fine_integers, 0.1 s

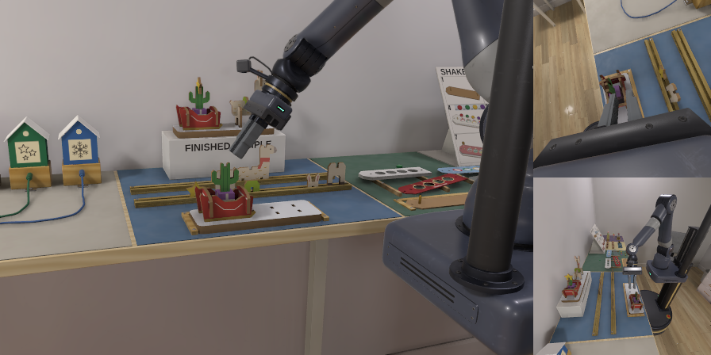R 404 350 137, -1 59 -81, 100 0 -1, 17. Base. Camera -539 629 371, 90 -32 -28, -33 -94 3
40432,34960,13716,-18535,-18556,-6001,1656,0,0,0

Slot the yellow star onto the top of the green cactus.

44481,35653,12207,-18663,-18568,-6049,1656,2,0,2
